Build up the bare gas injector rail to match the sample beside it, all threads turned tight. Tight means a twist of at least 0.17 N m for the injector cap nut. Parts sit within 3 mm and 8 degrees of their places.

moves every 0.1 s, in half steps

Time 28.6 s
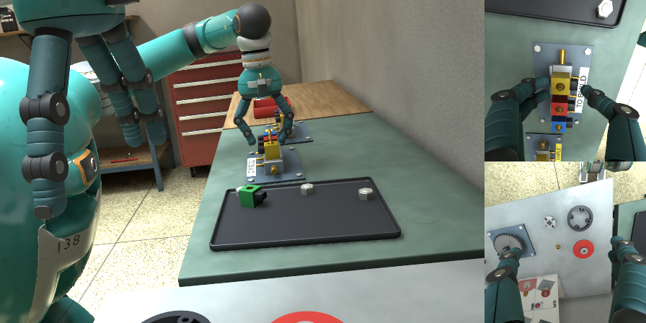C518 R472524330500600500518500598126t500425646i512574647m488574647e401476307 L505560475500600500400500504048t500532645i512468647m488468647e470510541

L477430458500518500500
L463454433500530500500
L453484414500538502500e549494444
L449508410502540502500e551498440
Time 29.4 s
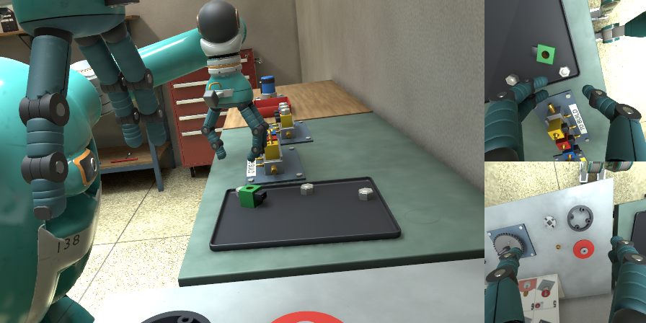C518 R472524330500600500518500598126t500425646i512574647m488574647e401476307 L490562447500600501411500545050t500534645i512467647m488467647e486511522

L495550492
L498530500
hold
L502500500500500500500
hold
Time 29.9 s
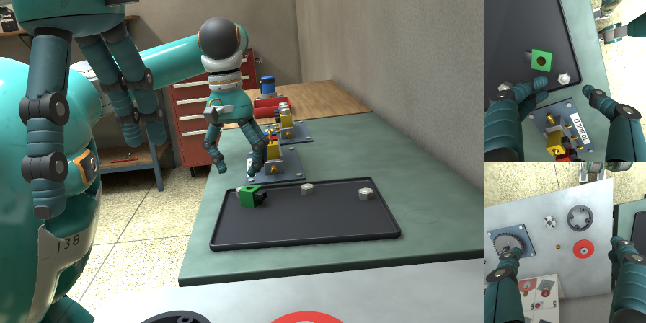C518 R472524330500600500518500598126t500425646i512574647m488574647e401476307 L490567447500600500411500545050t500534645i512467647m488467647e487515521

L500502500t500496500i500504500m500504500
L504510500t500490500i500510500m500505500
L508520501500498500500t500495500i500505500m500505500
L508524501500496500500t500495500i500505500m500505500
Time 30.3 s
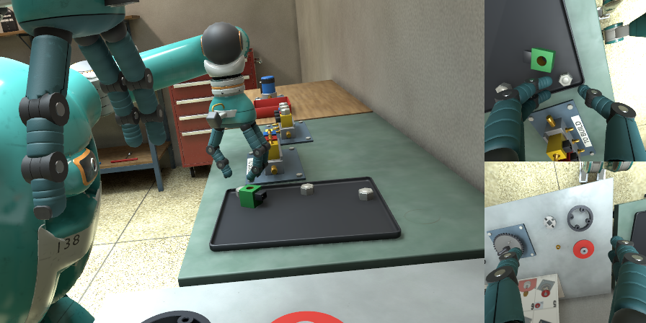C518 R472524330500600500518500598126t500425646i512574647m488574647e401476307 L491570447500600500410500545038t500528645i512473647m488471647e487516521

L504522500t500497500i500504500m500505500
L502520500t500499500i500501500m500501500
L500518500t500493498i500505499m500505499
L500518500t500499500i500501500m500502500
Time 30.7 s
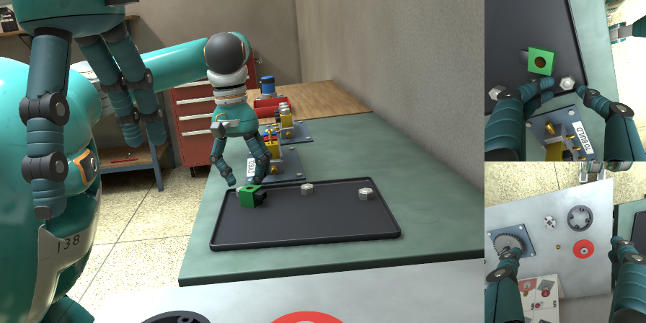C518 R472524330500600500518500598126t500425646i512574647m488574647e401476307 L491574447500600500410500544030t500523645i512477646m488476646e487519522

L500518500t500494499i500505499m500505499
L500516500t500502501i500499500m500500501e500500500
L500514500i500499500
L500508500
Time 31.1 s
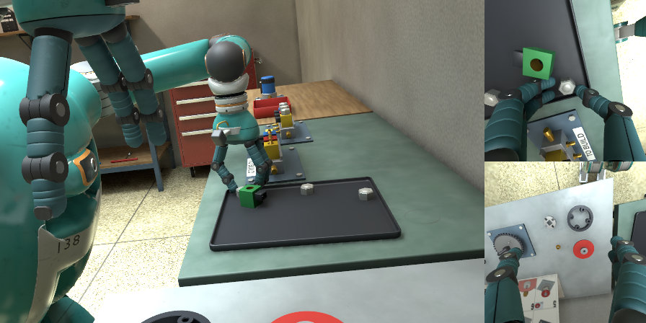C518 R472524330500600500518500598126t500425646i512574647m488574647e401476307 L491577447500600500410500544029t500523645i512477646m488477647e488519522

hold
hold
Lt500496500i500503500m500505499
Lt500495500i500509500m500506499
Lt500495500i500504501m500506500
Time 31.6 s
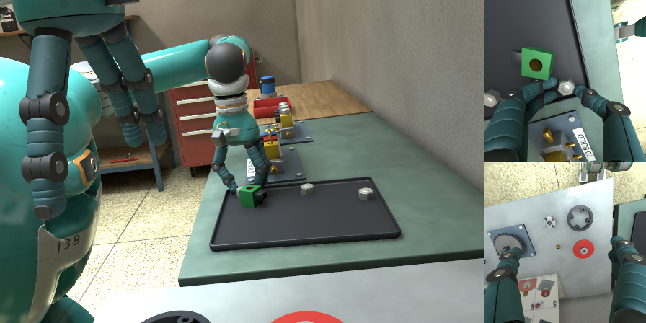C518 R472524330500600500518500598126t500425646i512574647m488574647e401476307 L491577447500600500410500544022t500520645i512482646m488481646e488520522

Lt500495500i500504500m500505500
Lt500495500i500504500m500505500
Lt500495498i500505498m500503498
Lt500487494i500512496m500509496
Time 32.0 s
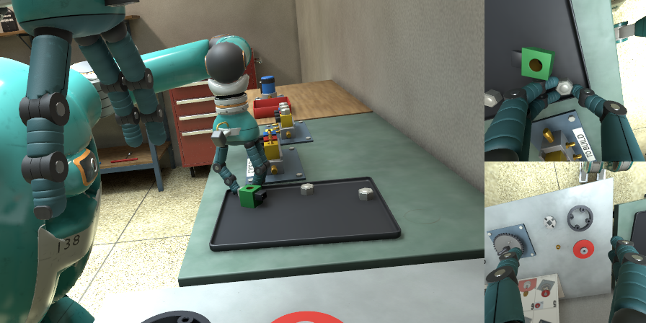C518 R472524330500600500518500598126t500425646i512574647m488574647e401476307 L491577447500600500410500544016t500517645i512483647m488486646e488520522

Lt500479489i500518492m500514493
L500496500i500518492m500512495
L500470500500498500500t500483493i500518493m500510497
L502442504500488500500t500487495i500515494m500507498
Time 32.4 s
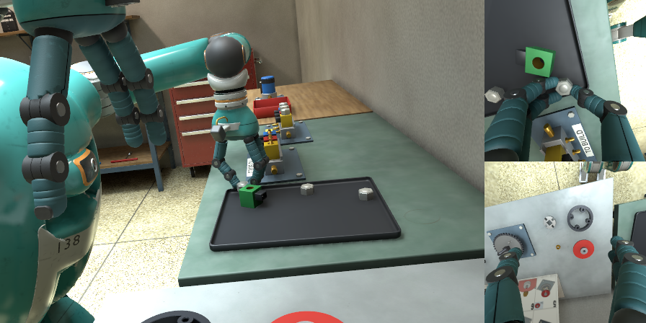C518 R472524330500600500518500598126t500425646i512574647m488574647e401476307 L491573447500600500410500543012t500515644i512483646m488488645e487519522

L507436517500450500500
L512444531500412500500
Re498500500 L513458537500392500500e473466532
L513468539500388500500t500484493i500516494m500508497e471470534
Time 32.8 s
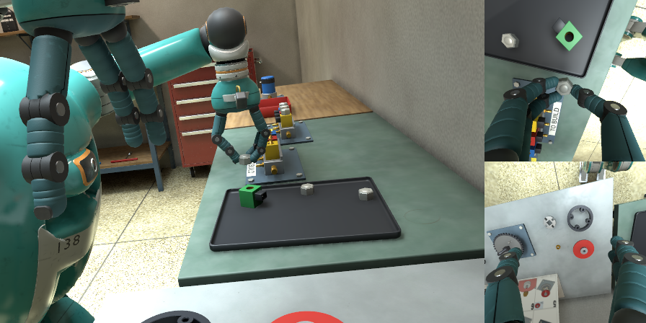C518 R472524330500600500518500598126t500425646i512574647m488574647e401476307 L493562453500600500402500480013t500515644i512483646m488488645e483512526

L513474539500386500500t500482492i500518493m500510496e471476532
L513478539500386500500t500480490i500520491m500511495e471480530
L515478539500386500500e472482528
L513478537500388500500t500481491i500520492e474484524
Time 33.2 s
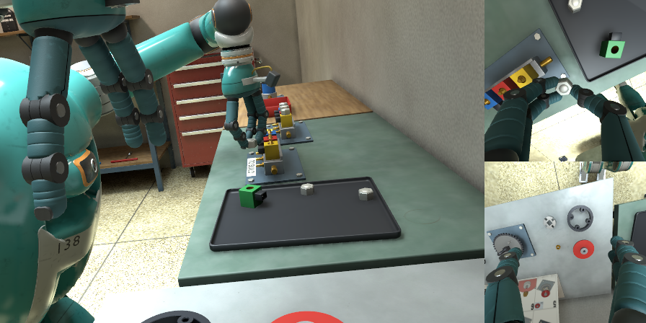C518 R472524330500600500518500598126t500425646i512574647m488574647e401476307 L496557462500600500449500414012t500515644i512483646m488488644e477507533

L513480539500386500500e472486526
L513482539500386500500e472488526
L513484537500388500500e474492524
L513486537500388500500e472486522
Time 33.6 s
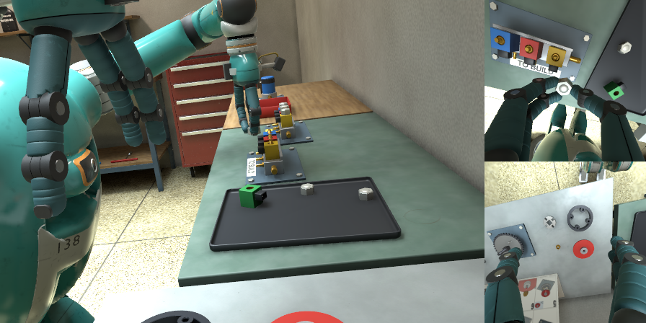C518 R472524330500600500518500598126t500425646i512574647m488574647e401476307 L499554470500600500530500404012t500515644i512483646m488488644e471504538

L513490539500388500500
L515490539500386498500
L513492539500386500500
L513494539500386500500
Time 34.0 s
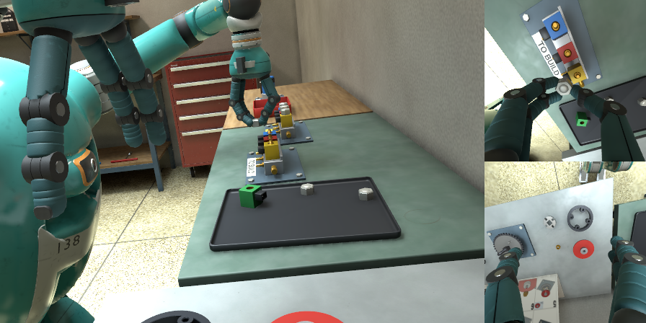C518 R472524330500600500518500598126t500425646i512574647m488574647e401476307 L502552478500600500591500458012t500515644i512483646m488488644e466503543

L513494539500386500500
L513496539500388500500
L513498537500388500500
L515500537500386500500e479494512
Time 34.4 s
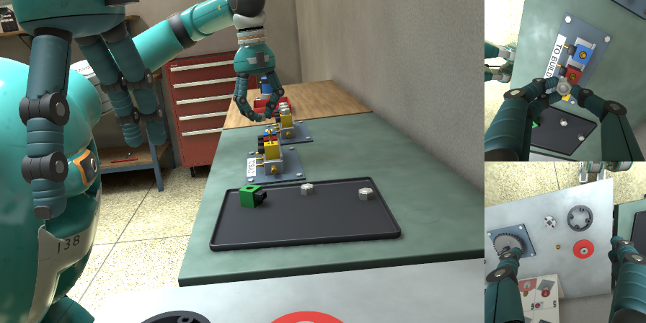C518 R472524330500600500518500598126t500425646i512574647m488574647e401476307 L505551487500600500592500539012t500515644i512483646m488488644e461503546

L513500539500388500500e479492510
L513498539500388500500
L513500539500386500500
L513500537500392500500
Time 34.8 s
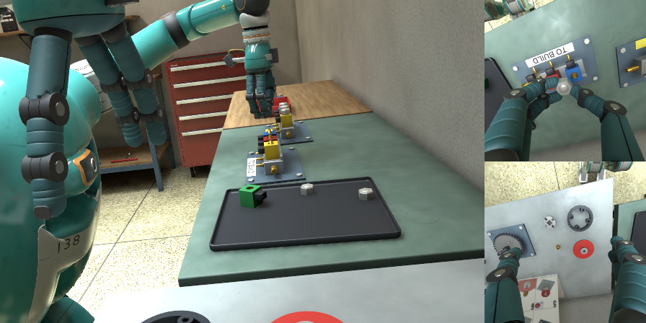C518 R472524330500600500518500598126t500425646i512574647m488574647e401476307 L508551495500600500533500594012t500515644i512483646m488488644e457502549

L510500531500410500500
L506500523500434500500
L505500512502464500500t500484493i500519492m500509497
L502500504502488500500t500488495i500515494m500505498
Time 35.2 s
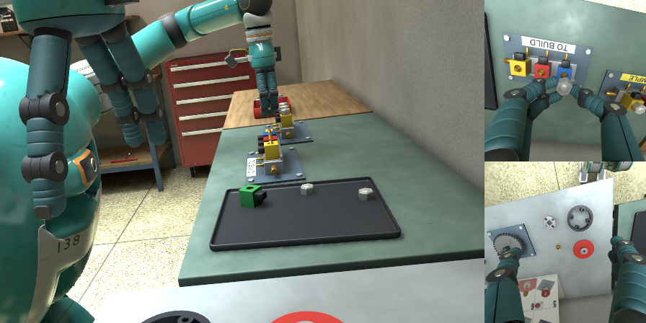C518 R472524330500600500518500598126t500425646i512574647m488574647e401476307 L509551499500600500493500600012t500515644i512483646m488488645e455503550

L500500498500498500500
Lt500488495
L500502500
L500520500
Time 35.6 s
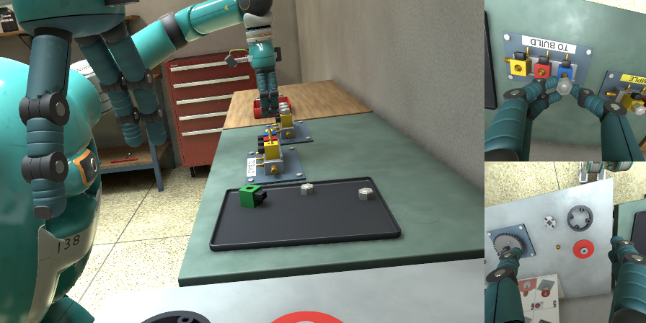C518 R472524330500600500518500598126t500425646i512574647m488574647e401476307 L509552499500600500492500600013t500515644i512483646m488488645e455503550

L500536500
L500538500
L500532500
L500524500
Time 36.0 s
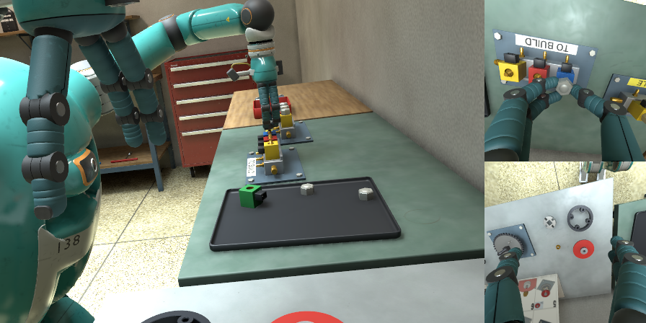C518 R472524330500600500518500598126t500425646i512574647m488574647e401476307 L509559499500600500492500600013t500515644i512483646m488488645e455504550

L500516500500504500500
L500508498500524500500
L500502498500548500500
L500502498500580500500t500485493i500516493m500507497
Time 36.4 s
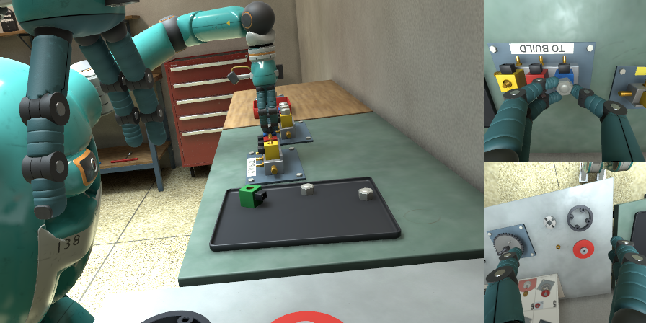C518 R472524330500600500518500598126t500425646i512574647m488574647e401476307 L509561499500600500517500598013t500516645i512484646m488488644e455504550

L500502496500606500500t500482491i500519492m500509496
L500500496500618500500t500484493i500517493m500507497e502494496
L498500496500620500500t500481491i500519492m500509497
L498500496500620500500t500479490i500521491m500510496
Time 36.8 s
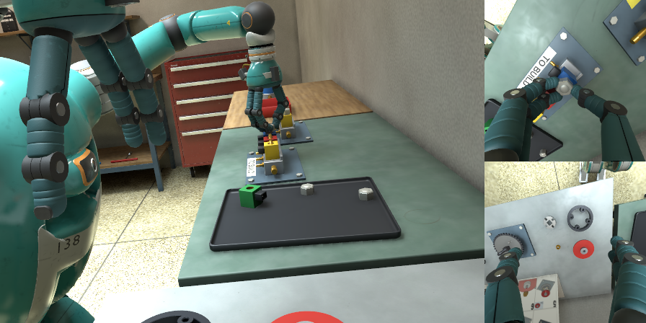C518 R472524330500600500518500598126t500425646i512574647m488574647e401476307 L509561498500600500586500551012t500516644i512484646m488489644e455504550

L498500498500620500500
L496500498500620500500m500510496
L496500498500622498500
L496500500500622498500t500482491i500519492m500508497
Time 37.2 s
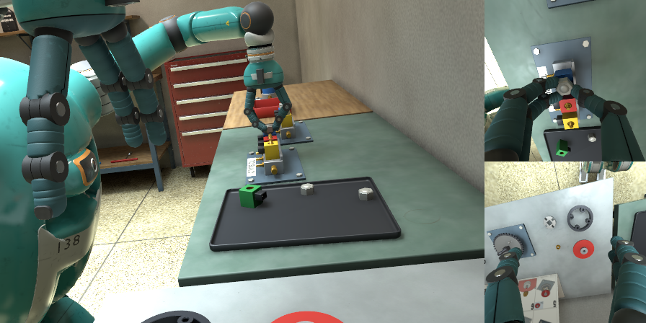C518 R472524330500600500518500598126t500425646i512574647m488574647e401476307 L508561498500600500594500466012t500516644i512484646m488489644e455505550

L496500500502622500500t500479490i500521491m500510496
L496500500502620500500
L498500502500620500500t500482491i500519492m500508497e496494500
L498500502500620500500t500479490i500521491m500510496
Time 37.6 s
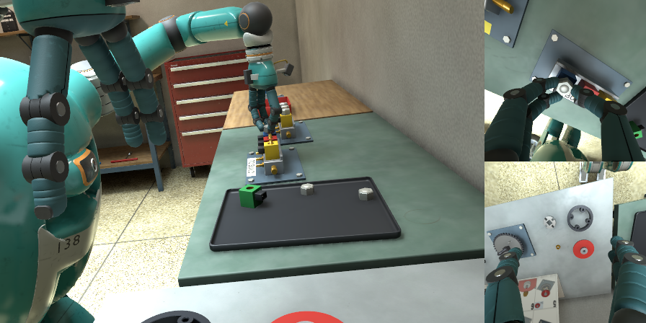C518 R472524330500600500518500598126t500425646i512574647m488574647e401476307 L508561498500600500533500406012t500516644i512484646m488489644e454505550

L498500502500620500500t500482492i500519492m500508497
L498500502500620500500t500484493i500517493m500507498
L500500504500620500500t500487494i500516494m500505498
L500500504500622500500
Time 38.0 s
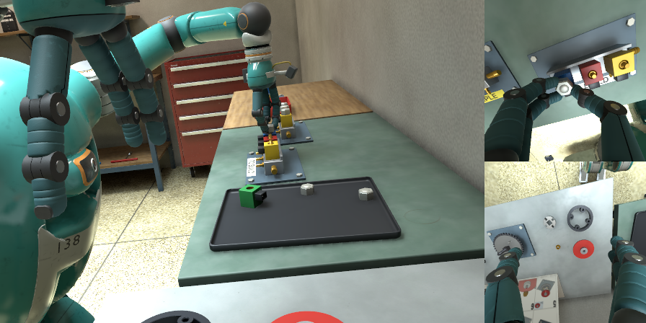C518 R472524330500600500518500598126t500425646i512574647m488574647e401476307 L507561499501600500448500415013t500516644i512483646m488489645e454505551

L502502502500622502500
L502502502500620502500
L502500502500620500500t500485493i500517493
L502500502500622500500t500483492i500519492m500508497
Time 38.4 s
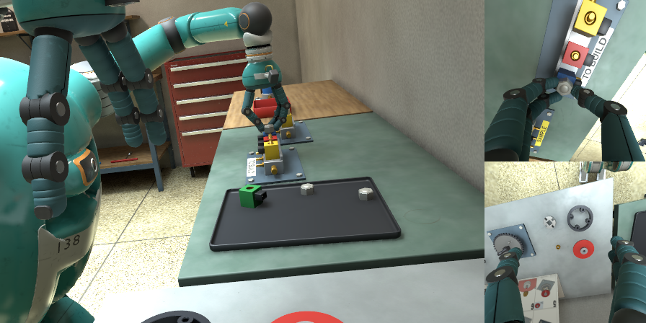C518 R472524330500600500518500598126t500425646i512574647m488574647e401476307 L508561499500600500401500486013t500516644i512483646m488489644e454505551

L502502500502614500500t500484493i500518493m500507497e500494498
L502500500500572500500t500487494i500516494m500505498
L500500500500528500500t500485494i500517493m500506498
Lt500483492i500519492m500508497
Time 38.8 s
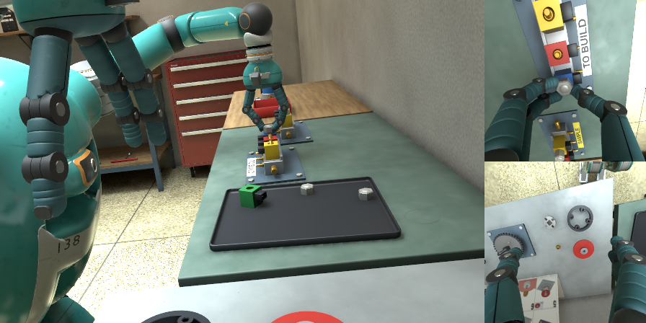C518 R472524330500600500518500598126t500425646i512574647m488574647e401476307 L508561499500600500404500529013t500516644i512483646m488489644e453505551

Lt500486494i500516494m500505498
Lt500490496i500512496m500504499
Lt500496499i500504499m500501500
L500498498t500501500i500499500m500499500
L500492498500494500500t500502500i500498500m500498500
L500488498500482500500t500503500i500497500m500497500
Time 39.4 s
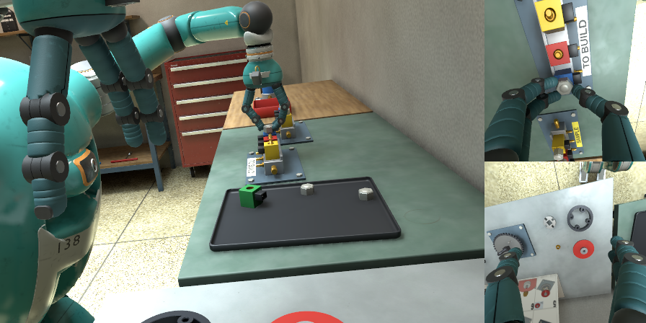C518 R472524330500600500518500598126t500425646i512574647m488574647e401476307 L508560499500600500403500526017t500518645i512481646m488486645e454504551

L500488500500442500500t500503500i500497500m500497500
L500490498500402500500i500498500m500497500
L500496498500384500500t500502500m500495501
L500500500500380500500t500502500i500499500m500495501
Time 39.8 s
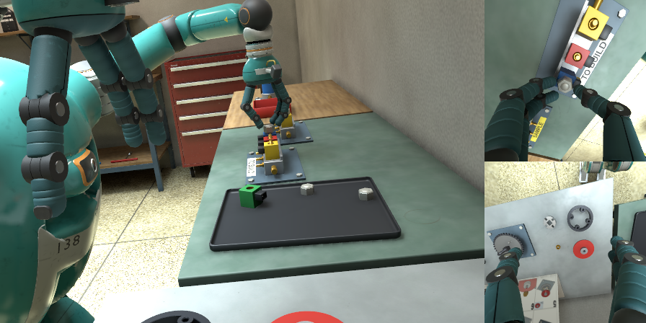C518 R472524330500600500518500598126t500425646i512574647m488574647e401476307 L508558499500600500409500458023t500521645i512479646m488482645e454504551

L500500500500378500500
L500500500500378500500m500497501
L502500498500380498500t500501500
L502500498500380498500
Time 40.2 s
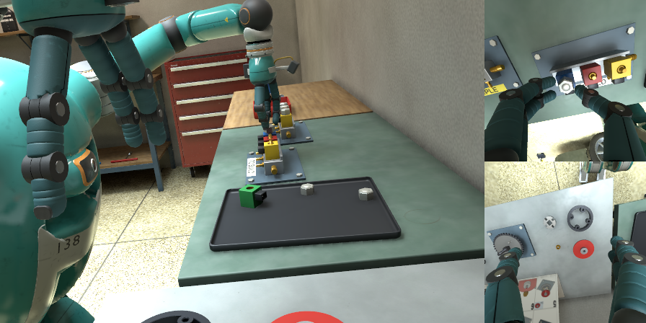C518 R472524330500600500518500598126t500425646i512574647m488574647e401476307 L508558499500600500476500403027t500522645i512478646m488479646e454505551

L500500498498380500500e498492498
L500500500498378500500
L502498500500378500500
L500502500500378500500
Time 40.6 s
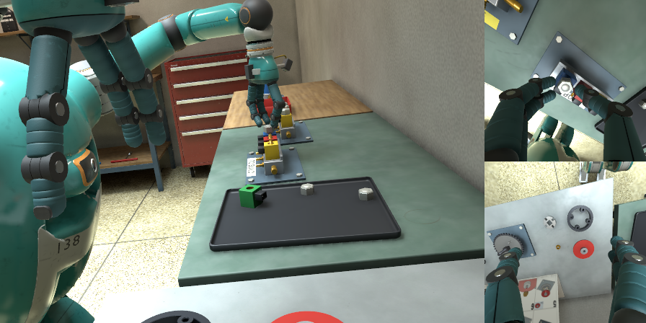C518 R472524330500600500518500598126t500425646i512574647m488574647e401476307 L508558499500600500560500420027t500523645i512478646m488479647e454504550

L500500500500378500500
L500500500500378500500
L500500500500380500500
L500500500500380500500
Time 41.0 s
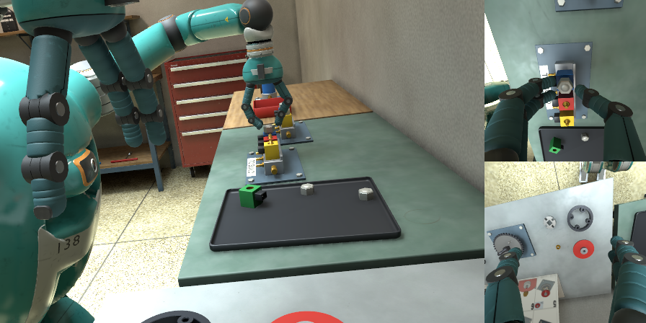C518 R472524330500600500518500598126t500425646i512574647m488574647e401476307 L508558499500600500600500497027t500523645i512478646m488479647e454504550

L500500500500378500500
L500500500500378500500
L500500500500378500500e498492498
L500500500500378500500
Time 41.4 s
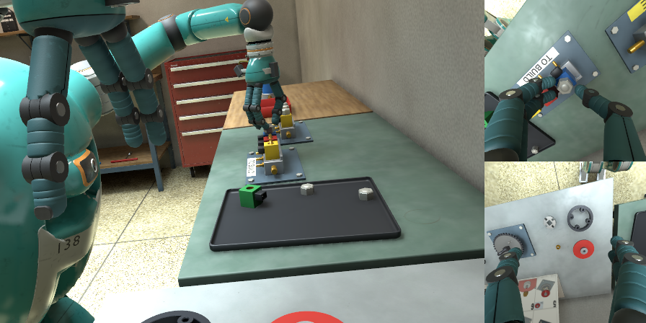C518 R472524330500600500518500598126t500425646i512574647m488574647e401476307 L508558499500600500565500576027t500523645i512478646m488479647e454504550

L500504500500380500500
L500510500500388500500
L500506500500428500500
hold
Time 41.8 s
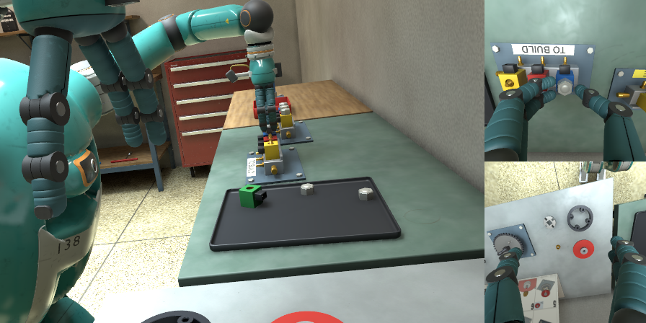C518 R472524330500600500518500598126t500425646i512574647m488574647e401476307 L508559499500600500506500600027t500523645i512478646m488479647e454504550

hold
hold
L500504500t500496500i500505500m500505500
L500508500
L500508500500502500500t500496500m500505500
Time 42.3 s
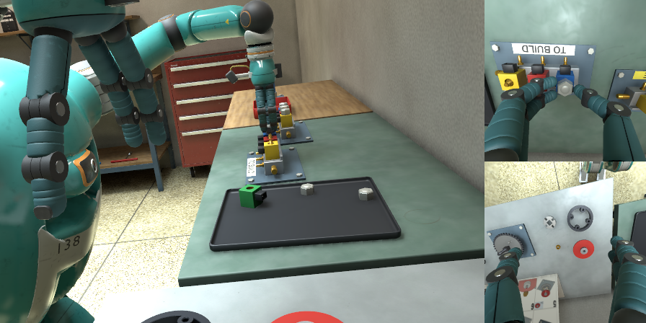C518 R472524330500600500518500598126t500425646i512574647m488574647e401476307 L508560499500600500506500600022t500520645i512481646m488482647e454504550

L500504500500504500500t500496500i500505500m500504500
L500500500500510500500t500500501i500501500m500501500
L500500500500520500500t500491497i500507498m500507498
L500500502500538500500t500482492i500513494m500514494
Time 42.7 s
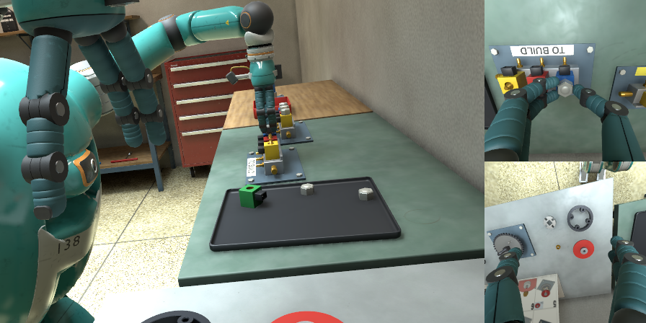C518 R472524330500600500518500598126t500425646i512574647m488574647e401476307 L508561499500600500514500599018t500519646i512484647m488484647e454504550

L500500500500558500500t500477488i500517492m500518492
L500500500500584500500t500479489i500515493
L500498500500604500500t500477489i500516494m500519492
L500498498500612500500
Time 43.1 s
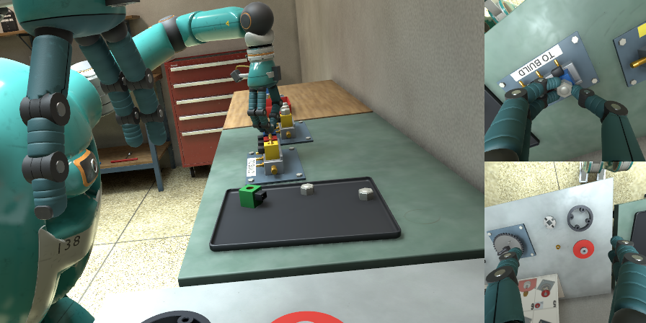C518 R472524330500600500518500598126t500425646i512574647m488574647e401476307 L509561499500600500566500575014t500516644i512486645m488485646e454505551

L500498498500614500500m500520492
L500498498500614500500i500517493e500494498
L500498500500616500500
L500498500500616500500
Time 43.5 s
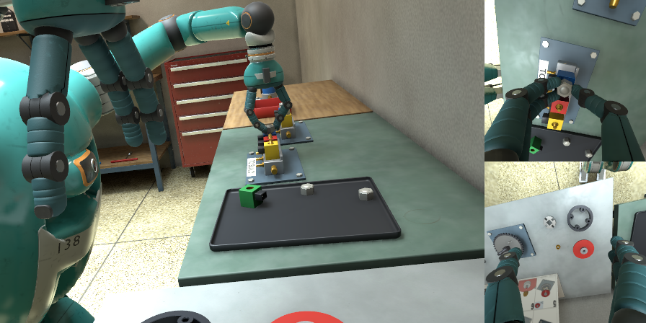C518 R472524330500600500518500598126t500425646i512574647m488574647e401476307 L509561498500600500600500501013t500516644i512486646m488485646e454504550

L500498500500614500500
L500498500500614498500t500478489i500515494m500519492
L498498500500616498500
L500498500500614500500
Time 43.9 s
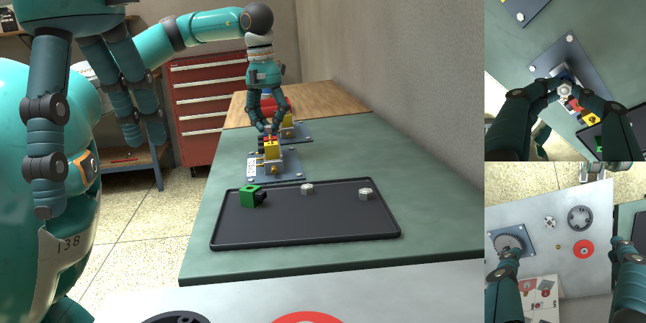C518 R472524330500600500518500598126t500425646i512574647m488574647e401476307 L508561498500600500567500426013t500516644i512486646m488485646e454505551

L500500500502614500500
L500498500500616500500
L500498500500616500500e498494500
L500500500500614500500
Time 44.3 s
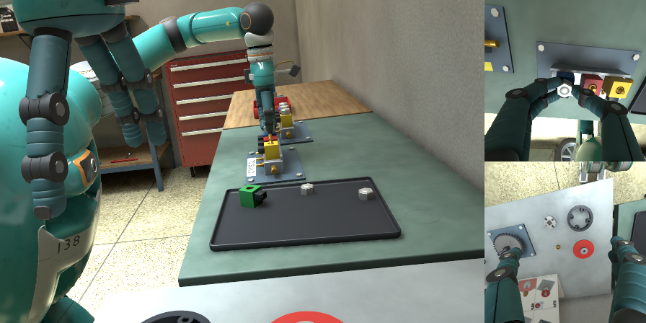C518 R472524330500600500518500598126t500425646i512574647m488574647e401476307 L508561498500600500490500401013t500516644i512486646m488485646e455505550

L500498502500614500500
L500498502500614500500
L500500502500614500500
L500498500500614500500
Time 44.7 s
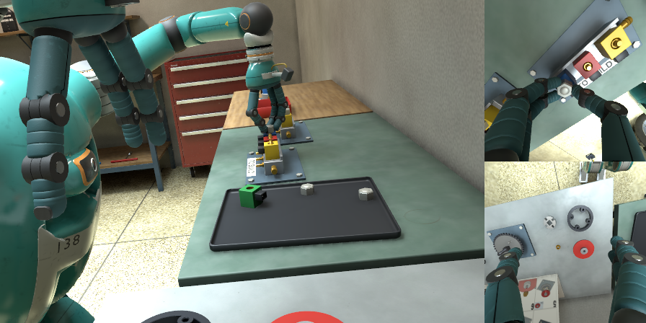C518 R472524330500600500518500598126t500425646i512574647m488574647e401476307 L508561498500600500419500441013t500516644i512486646m488485646e454505551

L500498500500616500500
L500500500500616502500
L500498500500608502500
L500498500500568500500
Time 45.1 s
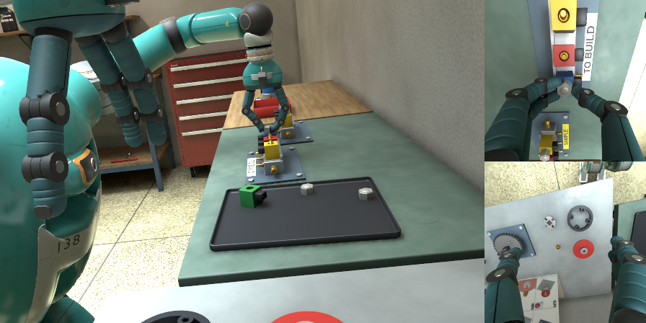C518 R472524330500600500518500598126t500425646i512574647m488574647e401476307 L508561499500600500402500519013t500516644i512486646m488485646e455506551

L500498500500526500500
hold
Lt500479490m500518492
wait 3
L500496500
hold
hold
